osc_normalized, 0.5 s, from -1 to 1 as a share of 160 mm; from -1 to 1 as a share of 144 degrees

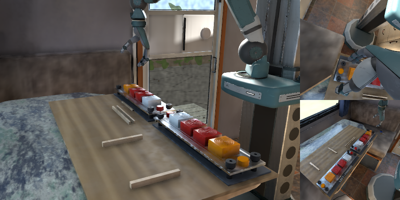R 488 -289 495, 55 -25 -79, -73 32 -61, 80, tips 15 0 124, 24 95 126, 6 95 125. Base. Camera 941 863 681, -41 -86 -30, -90 43 0

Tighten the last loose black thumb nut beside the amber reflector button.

[-0.013, 0.001, 0.039, 0.000, 0.000, 0.000, -0.67, 0.000, 0.000, 0.000, 0.000, 0.000, 0.000, 0.000, 0.000, 0.000, 0.000, 0.000, 0.000]
